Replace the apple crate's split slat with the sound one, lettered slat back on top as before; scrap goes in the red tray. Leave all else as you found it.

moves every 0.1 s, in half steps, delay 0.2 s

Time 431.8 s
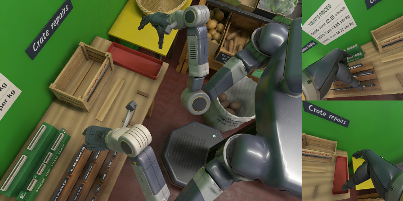C567 R510679400470595495432483571096t515488623i524605624m506606625r490540567l478539560e554689334 L469691295493599510598508484072t515512623i516395624m506456575r490460566l478461560e523690227

R441422517508498530500e473516570
R439426512506496529500e477520578
R437432506505494527500e482522587
R438444501504492523500e489524591
R438462495500488518500e494522597
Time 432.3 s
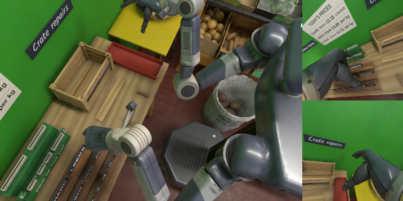C567 R491658404446584500438461567096t515488623i524605624m506606625r490540567l478539560e548693354 L469691295493599510598508484072t515512623i516395624m506456575r490460566l478461560e523690227

R437480488496484511500e499518601
R437490475497482508500e505512595
R438490453498476507500e508504583
R442486426502470506500e506494571
R448486405507468505500e504484560
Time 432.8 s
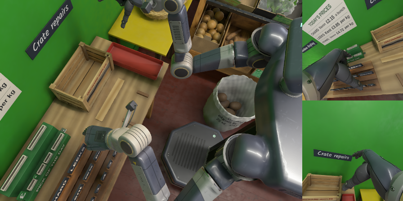C567 R473652397440579490432455558096t515488623i524605624m506606625r490540567l478539560e548697379 L469691295493599510598508484072t515512623i516395624m506456575r490460566l478461560e523690227

R454496400507468502500e503480553
R461514405505470496500e503476550
R467534415501472492500e505476551
R471548430498476489500e508476549
R477562446497482484500e509476548
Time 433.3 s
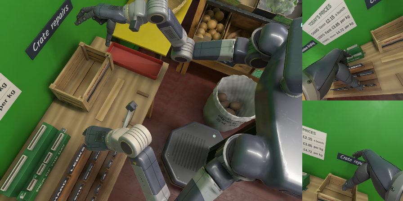C567 R460655372446581478418455535096t515488623i524605624m506606625r490540567l478539560e549691394 L469691295493599510598508484072t515512623i516395624m506456575r490460566l478461560e523690227

R483570462494486481500e511474546
R486576478493490480500e512474545
R491576492493496480500e511474538
R495576504492500478500e511476535
R498572513492504478500e513480531
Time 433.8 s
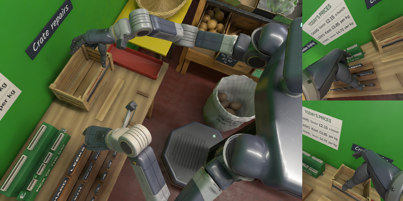C567 R455676363465588469408473527096t515488623i524605624m506606625r490540567l478539560e552684406 L469691295493599510598508484072t515512623i516395624m506456575r490460566l478461560e523690227

R500568521492506481500e511478528
R501560526491506484500e512480526
R503554529493508485500e510484521
R503546529494510487500e509486516
R504534526494508490500e506486513
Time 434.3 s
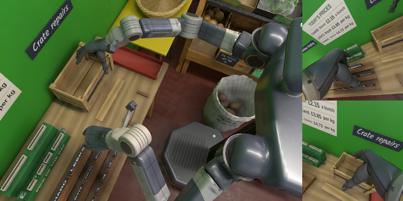C567 R455695368479591463406492534096t515488623i524605624m506606625r490540567l478539560e555679414 L469691295493599510598508484072t515512623i516395624m506456575r490460566l478461560e523690227

R505526522496506493500e506492510
R505518515498504494500e501492504
R502510509
hold
hold
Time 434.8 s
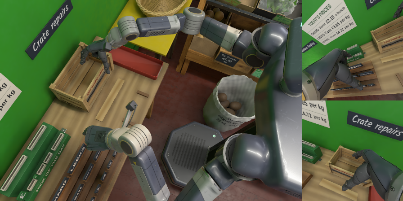C567 R455702373484591461408500539096t515488623i524605624m506606625r490540567l478539560e557677417 L469691295493599510598508484072t515512623i516395624m506456575r490460566l478461560e523690227

hold
hold
R506498500
R507496502
hold
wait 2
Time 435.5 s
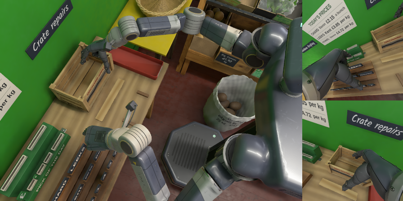C567 R456701373484591461408500539096t515488623i524605624m506606625r490540567l478539560e557677417 L469691295493599510598508484072t515512623i516395624m506456575r490460566l478461560e523690227

R500508500t500508501i500489501m500492500 L500510524503504497500t500492501i499508501
R498518501t500512501i500485501m500488500 L496522551507508496500t500488501i499511501
R497528503t500512501i500486500m500488500 L492530570510510494500t500488501i500512501
R497532505t500512500i500489500m500488500 L489534583512512492500t500490498i500513492
R494536505t500513500i500488500m500488500 L489538589512512492500t500489492i500513487e480518544
R494540505500502500500t500513500i500487500m500488500 L490538587513512494500t500487484i501512483e482516544
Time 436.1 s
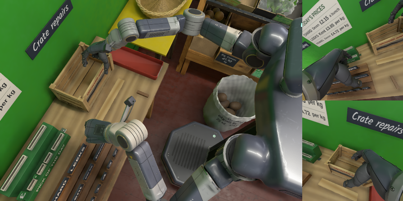C567 R454706373484591461408500539077t515500624i524590625m506594625r490540567l478539560e557680416 L468697307498599516597505478054t515500624i515407625m506456575r490460566l478461560e519694235

R493542504t500512500i500488500m500488500 L490536587515512493500t500489485i500503493e485518547
R493542504t500511500i500488500m500488500 L490536587515514493500t500496491i501503494e486520551
R494538505t500510500i500490500m500488500 L490538587515514493500t500499499i500501500m500500499e488518550
R495532504t500509500i500495500m500489500 L491538584513512494500t500496501i501506498m500500498r500500498l501500498
R497524503t500508500i500497500m500495500 L492532573510510494500t500498500i500501500m500500499r500500499l500500499
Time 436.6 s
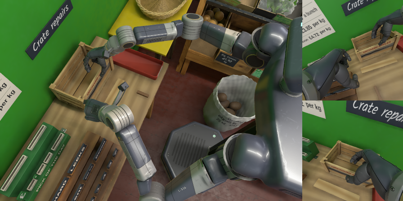C567 R452717375484591461408500540041t515518624i524571626m506576625r490540567l478539560e557685414 L464707332508596528594501466032t516485608i516421609m506456575r490460566l478461560e515698248

R498518501t500503500m500496500 L494524555509508495500t500495498i500504498m500500498r500499498l500500498
R501510502m500499500 L498512528t500501497i499498499m500500501r500500501l500500501
Rt500504499i500496499m500496499r500501499l501500499 L501502507503500500500t500502498i500498499
Rt500502500i500499500m500499500l501500500
Rt500505499i500498499m500498499l500500499 Li500499500
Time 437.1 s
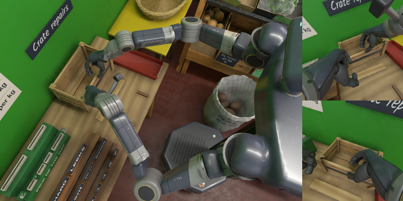C567 R451723375484591461408500540026t515525624i524567625m506567625r490540567l478539560e557687413 L462714347515593534592500460027t516482607i516424607m506456573r490460565l478461559e514700255

Rt500500501i500501500m500501500l500500501
Rt500499500i500501500
L503498500
L504496502
hold
Rl500500499
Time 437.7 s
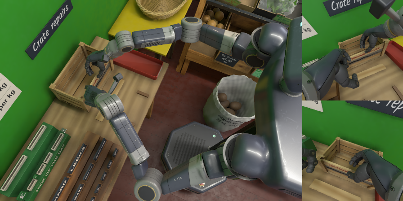C567 R451723375483591461408500540024t515527624i524566625m506566625r490541566l479539560e557687413 L463714347515593534592500460030t516484607i516422607m506456574r490460566l478461560e514700255

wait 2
R502506499t500501500
R502514499t500505499i500498500m500498500
R502520499t500502500
R503522500t500504500i500496500m500496500
R503520500i500496500m500496500
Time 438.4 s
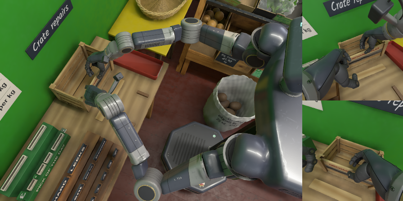C567 R450726375483591461408500540019t515530624i524565625m506565625r490541566l478539559e557688413 L463714347515593534592500460030t516484607i516422607m506456574r490460566l478461560e514700255

R503518500i500496500m500496500e502502499
R503512500t500503500i500496500m500496500
R503506500t500503500i500496500m500496500
Rt500503500i500496500m500496500
Rt500503500i500496500m500496500
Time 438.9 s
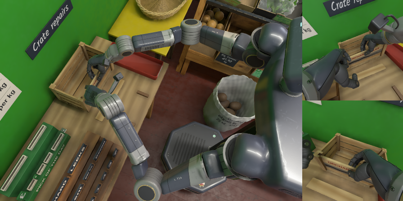C567 R450730375483591461408500540010t515534624i524559625m506559625r490541566l478539559e558689413 L463714347515593534592500460030t516484607i516422607m506456574r490460566l478461560e514700255

Rt500503500i500496500m500496500
Rt500499500i500495500m500495500
R503494500t500503499i500499499m500499499
R503472500t501510497i499497498m500497498r500500498l501501499
R504446499t502517494i498494497m500494496r500500497l501501497
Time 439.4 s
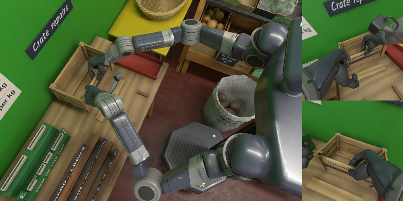C567 R450730375483591461408500540006t515534624i524555626m506555626r490541566l478539559e558689413 L463714347515593534592500460030t516484607i516422607m506456574r490460566l478461560e514700255

R504428499t502517494i498493497m500493496
R510426497i498492497m499492496r500500497
R537444482t501514495r500500497l501500498e508480519
R565470465501500502500l501500498e525496532
R583490455r500500497l500500498
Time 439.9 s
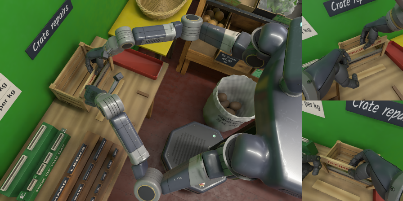C567 R454714373483591461408500540003t515537624i523555625m506555625r490541562l479540556e558683416 L463714347515593534592500460030t516484607i516422607m506456574r490460566l478461560e514700255

R590500452500500503500l500500498
R593502449e531524521
R593504449500500500500t500515495i498491497m500495498r500501497l500501498e526516518
R592504450e520518512
R592508450501500502500e517522504
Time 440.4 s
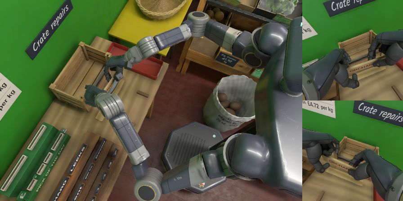C567 R477713361481591462409497541003t516537624i523556625m505554625r490541558l479540553e566688423 L463714347515593534592500460030t516484607i516422607m506456574r490460566l478461560e514700255

R587522451501500502500i499489495m500497498r500501499l500501499e518528500 L502498499
R579540456i499491497m500493497l500501499e519536494
R552566471500500500500e523544493
R525590486e530548492
R509600495e533548493
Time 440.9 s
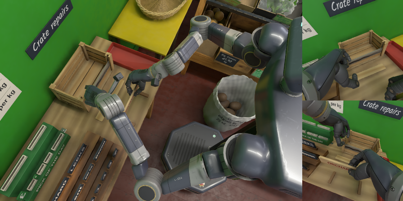C567 R498722349479591463409496541003t515537624i524555625m506555625r490542556l478542551e572697423 L463714346515593534592500460030t516484607i516422607m506456574r490460566l478461560e514700255

R503598500e532544491
R503582500e525536489
R503560500e519524492
R502532499
hold
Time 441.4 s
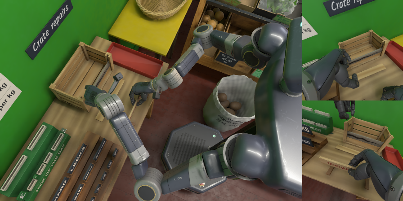C567 R498746349480591463409496541003t515537624i524555626m506555625r490542556l478542551e580708421 L463714347515593534592500460030t516484607i516422607m506456574r490460566l478461560e514700255

hold
R503498500
hold
R503506500498500501500
R503512500497500503500t501511497i499494498m500494497r500501500
R503512500497500503500t500504499i500498499m500498499
R503510500t500499500i500501500m500501500r500499500
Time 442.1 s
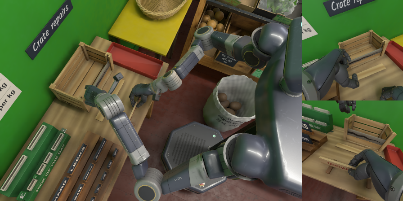C567 R498748349479590462409496541003t515537624i524555626m506555625r490542556l478542551e582710420 L463714346515593534592500460030t516484607i516422607m506456574r490460566l478461560e514700255

R501508502t500498500i500502500m500502500r500499500
Rt500497500i500503500m500503500
Rt500496500i500504500m500504500
Rt500497500i500504500m500504500
Rt500499500i500504500m500503500r500498503l500499501
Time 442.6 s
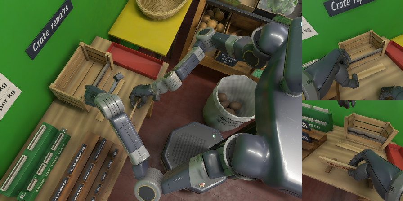C567 R498751349478590461409496541009t515534624i524557626m506558626r490542556l478542551e583711420 L463714347515593534592500460030t516484607i516422607m506456574r490460566l478461560e514700255

Rr500499506l501498505
R502494499t500497500i500504500m500504500l500499504
R502472499t500496500i500505500m500505500r500500503l500499503
R498444501t500496500r500500502l501498503e479474510
R485428510r500500502l501499503e470460515
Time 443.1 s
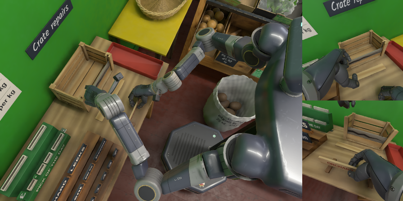C567 R498750349478590461409496541017t515531624i524563625m506563626r490540562l478540555e582710420 L463714347515593534592500460030t516484607i516422607m506456574r490460566l478461560e514700255

R467426520l501499503e465454514
R444434533r500500502e462450511
R427444541499500498500r500500502l500500501e464450507
R417456547l500501501e464452502
R411470550500498500500
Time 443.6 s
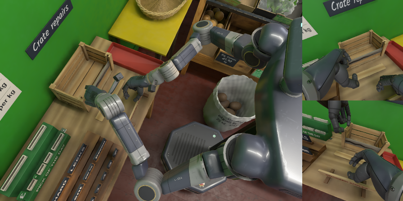C567 R489732354479590461409496541023t515528624i524566626m506566626r490540565l479538559e573698424 L463714347515593534592500460030t516484607i516422607m506456574r490460566l478461560e514700255

R410484551502498499500
R410494551500500497500e459468480
R410502551500500497500e455468472
R412510551
R434526540502500499500
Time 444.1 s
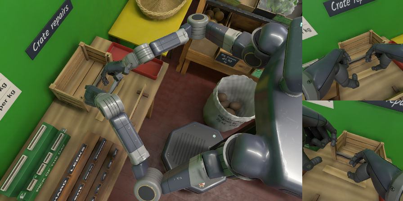C567 R464727368482590461408499540023t515528624i524566626m506566626r490540566l479539559e563688420 L463714347515593534592500460030t516484607i516422607m506456574r490460566l478461560e514700255

R461536525
R484526511
hold
R503500500500500500500
R504500499
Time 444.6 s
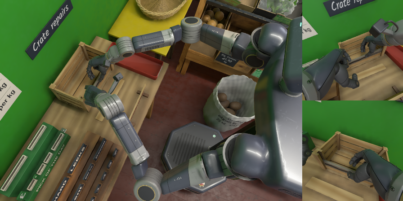C567 R450732375483591461408500540023t515528624i524566626m506566626r490540566l479539560e558688414 L462714346515593534592500460030t516484607i516422607m506456574r490460566l478461560e514700255

hold
hold
hold
R503508500t501501500i500499500m500498500
R503516500t501506499i499496499m500496499r500500499l500500499
R503520500t500501500i500499500m500499500r499500500l500499500
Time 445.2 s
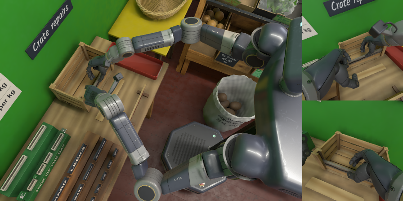C567 R450733375483591461408500539023t515528624i524566626m506566626r490540566l479539560e558688413 L463714346515593534592500460030t516484607i516422607m506456574r490460566l478461560e514700255

R503520500t500505499i500497499m500497499r500500499l500500499
R503520500t500501500i500498500m500497500r500500501l500500501
R503518500t500503500i500496500m500495500
R502512499t500502501
R502506499i500496500m500495500
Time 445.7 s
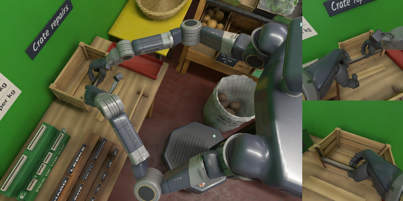C567 R450739375484591461408500539015t515532624i524562625m506562625r490540565l479539559e558691412 L463714346515593534592500460030t516484607i516422607m506456574r490460566l478461560e514700255

Rt500503500i500496500m500495500
Rt500505500i500496500m500495500
Ri500496500m500495500
Rt500499500i500496500m500500499
R503494500i500495500m500500499
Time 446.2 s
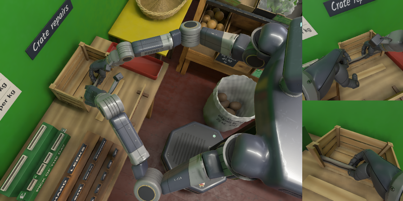C567 R450740375483591461408500539006t515535625i524557625m507556626r490540566l479539560e558691412 L463714346515593534592500460030t516484607i516422607m506456574r490460566l478461560e514700255

R504470499t500505499i500499500m499497499e497482505
R504442499t501513496i499497498m499493498r500500498l500500498e493470511
R504424499t501519494i498494496m499491496r500500497l501500497e493466511
R503418500t502519493i498492496m499490495e491462508
R503414500i498493497m499489495r500500497l501501497
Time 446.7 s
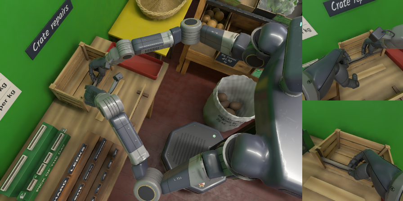C567 R450732375483591461408500540003t515536624i524555625m506555626r490540565l478539559e558686414 L462714347515593534592500460030t516484607i516422607m506456574r490460566l478461560e514700255

R507420502500502500500t502517494r500500497
R519440513496514498500l500500498
R533464527492526497500m500489494r500500497l500500498
R543486537489534493500
R545498540488536495500i500496499m500487493r500500497l500501498e526504528
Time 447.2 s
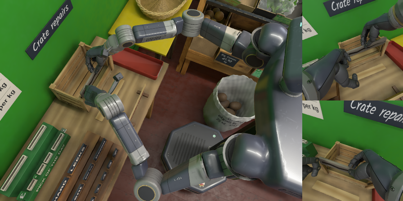C567 R452714376482590461410501543002t514537624i523554624m505555626r490540561l479540555e557679417 L462714346515593534592500460030t516484607i516422607m506456574r490460566l478461560e514700255

R544500539488536495500e524502525
R544500536489536493500t505517494i500498499m499484492r500501498l500501498e524502522
R544498536489534493500m498485492l500501498e521504519
R544498536489534493500e523508517
R543500537489536493500t508517494i500500501m495483491r499501499e520508514
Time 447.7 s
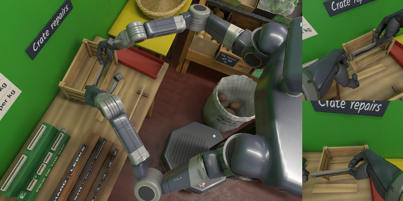C567 R463711386471586459431511571003t511537624i523551623m509559628r491541558l479541552e566680426 L463714346515593534592500460030t516484607i516422607m506456574r490460566l478461560e514700255

R543500537489536493500t510516495i499497499e520506514 L504500502
R544500536489536493500e519506513 L501512502
R543498535489536493500t516516495r500501499e518506511 L501528502
R543498535489538493500e516506510 L501540502
R543498532488536495500t517516495r500501499e515506508 L501548502
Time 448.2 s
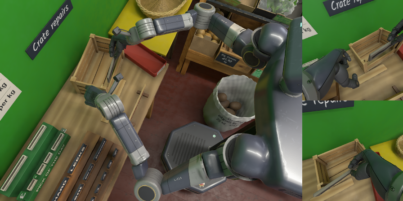C567 R474711396462584460458522588002t506537623i522548622m506561628r490542557l478542551e572682430 L462716347515593534592500460030t516484607i516422607m506456574r490460566l478461560e515702255

R543496532488536495500e515504508 L500550500
R543498532489536493500e512500508 L500550500
R540504531489536493500 L498552501
R539510530489536493500 L498552501
R535520525488536495500t501512495m501497499 L498552501e513516502
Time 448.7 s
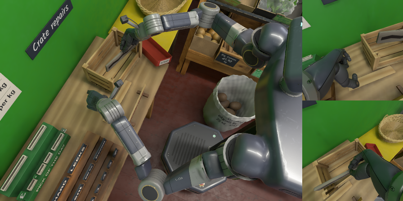C567 R484711405453581466490533594000t514541623i522549623m505555626r490543556l478542551e578684433 L462729347515593534592500460030t516484607i516422607m506456574r490460566l478461560e519708255

R532536522488536495500 L500550500e511514501
R523562515490532495500t498499502i501500502m501505504r500498510l501498509 L499550498e513516502
R514586507492528497500 L497552500e514516507
R507600502492524497500t499500502i501498501 L497552500e512514508
R503600500493520495500t499504499i499497499m500500501l500500502 L498548501e511514507
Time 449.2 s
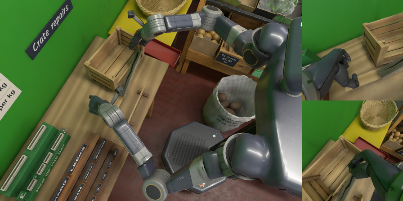C567 R492722411447580474521543588000t516543624i524553625m506547623r490541560l479540555e581693432 L461744347515593534592500460030t516484607i516422607m506456574r490460566l478461560e523713256

R503586497495516497500t499503499r500500498l500500498 L500540500e508512506
R503564497497512500500r500500497 L500532500e505508506
R503534500498508501500l500500497 L501518502
Rm500501500r500500498 L503504500
R503504500499500498500l500501498
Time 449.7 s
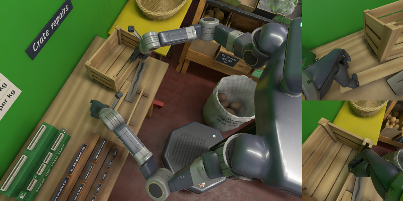C567 R492744412444580479536547581000t516543625i524552626m506545623r490541563l479539558e583702427 L460755347515593534592500460030t516484607i516422607m506456574r490460566l478461560e525716257

Rr500501498
Rt499503498m500504502
R502504499t500503498
hold
hold
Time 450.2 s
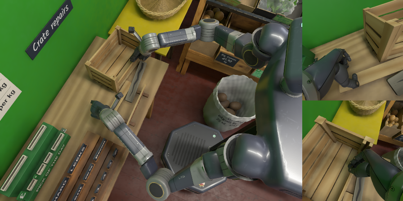C567 R492745412445581479537547580000t516542624i524552625m505545622r490541561l478540555e582701427 L460756347515593534592500460030t516484607i516422607m506456574r490460566l478461560e525716257

hold
R500474497t500502499m500505503 L503472500
R500442494t499497500i500503500m500511503r500499502l501499501 L503442500
R500410494t499489500i501509500m500515502r500498503l500500502e479458513 L502414499
R500396497t500494500i500505500m500509501r500498504l500500502e476448515 L502400499
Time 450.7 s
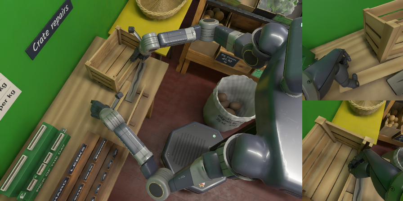C567 R492741412445581479537547580000t517542624i524552625m505548624r490541561l478540555e581700428 L460752348515593534592500460030t516484607i516422607m506456574r490460566l478461560e524714257

R506400519t500488501i500511500m500512501r500500502l500500502e489452518 L502394499
R513418546i500508500r500500502e508462522 L500396503
R521442577e526470528 L491402521
R524462595t499497500m501502500r500500501l500500501e540480529 L481414543
R526472604e543484526 L470434563
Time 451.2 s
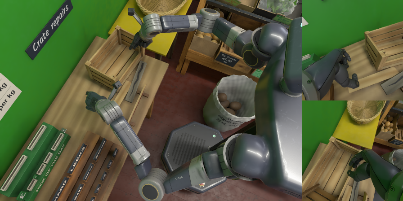C567 R494717418445581478537547580021t516529624i524564625m505565626r490540565l478540558e581688433 L459725348515593534592500460030t516484607i516422607m506456574r490460566l478461560e515703258

R526472601l500499501e538482523 L462452572
R523476585e530486516 L464466565
R518480564e520486512 L474476549
R510488533l501500500 L487486525
hold
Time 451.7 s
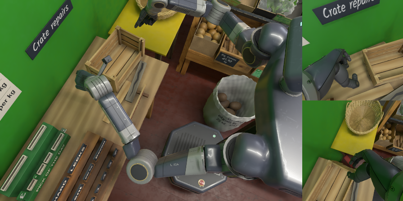C567 R500710444445580478537547580024t515527624i524566625m506566626r490540566l478539559e591684439 L451710365515593534592499460030t516484607i516422607m506456574r490460566l478461560e506689274

hold
hold
hold
hold
R500500497 L500500497
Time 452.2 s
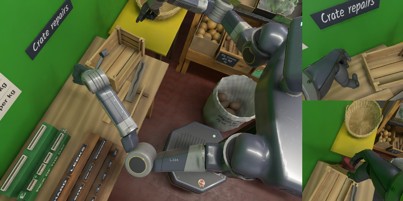C567 R500709447445581478537547580024t515527624i524566625m506566626r490540566l479539559e591683439 L449709367515593534592500460030t516484607i516422607m506456574r490460566l478461560e506688275

L502500496
L502500496
R502498496
hold
hold
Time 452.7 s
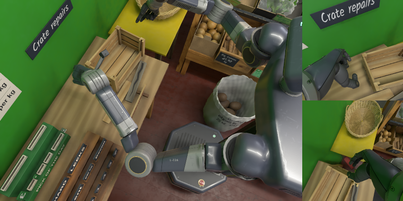C567 R500709446445581478537547580024t515527624i524566625m506566626r490540566l479539559e591683439 L449710367515593534592500460030t516484607i516422607m506456574r490460566l478461560e506688275

R498508486510502494500t500503500i500499500m500498499 L504496470
R495516473522504486500t501507498i499497499m500496498r500501499l500500499 L506492439
R493520464527504482500t500502500i500499500m500498500r500501500l500500501 L505488414e509514434
R493522461528506481500t500506498i499497499m500497499r500501499l500500499 L505486401e513512429
R493524461530506480500t500509498i499495499m500496499r500500497l500500497 L507486397e517514430
R493528464530506480500t500500501i500498501m500499501r500500501l500500501 L508486398e521516435
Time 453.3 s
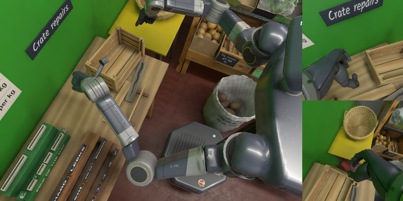C567 R499714442453588493543530585017t516531624i524564625m506564625r490541565l479539559e583682437 L450708353514593534592500460030t516484607i516422607m506456574r490460566l478461560e508692262

R494536468527506482500t500501500i500499500m500499500r500500501l500500501 L506486400e523514438
R495542473522504486500t499496502i501500501m500499501r500500503 L506486400e526510441
R498544483513502491500t500502501i500495500m500495500 L506486400e527508445
R502542493i500497501m500496501 L507484404e528506447
R503528500t500504500i500495500m500495500 L508486417
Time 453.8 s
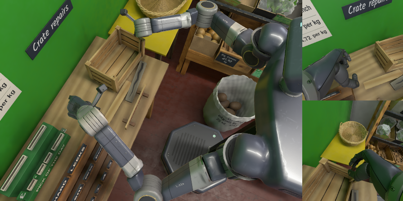C567 R497724434468593517549501587012t515534624i523561625m506561625r490540566l479539559e572683429 L451705326514593534592500460030t516484607i516422607m506456574r490460566l478461560e515696244

R503512500t500505500i500494500m500499500 L506490437
Rt500503500i500494500 L504496465
Rt500506498i499497498m500496498r500500499 L501498489
Rt501515494i498492496m499491496r500500497l500500498
Rt502524489i497488494m499487494l501500497
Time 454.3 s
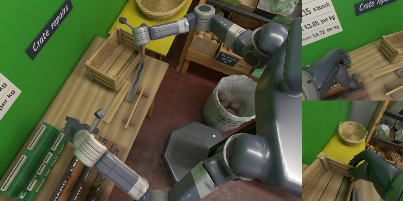C567 R498728434469593518550500587005t515537625i524557627m507558626r490540566l479539559e572684429 L452702309515593534592500460030t516484607i516422607m506456574r490460566l478461560e520697237

Rt503524489i497487494r500500497
Rm499488494r500500497l501501497
R503498500i498487495
Rr500500497l500500498 L504498502
Rr499500497l500500498
hold
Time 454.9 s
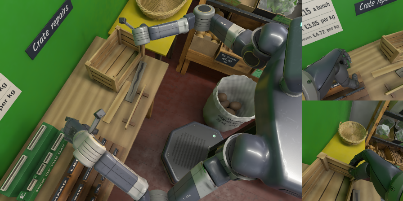C567 R497729434469593518550500587002t515539624i523556625m507556625r491540561l479540555e572685429 L452702309515593534592500460030t516484607i516422607m506456574r490460566l478461560e519696237

R503498500r500501497l500501498
hold
R496498495
R481498484500498500500t503524490r500501498l500501499
R468498475500496500500
R461498470
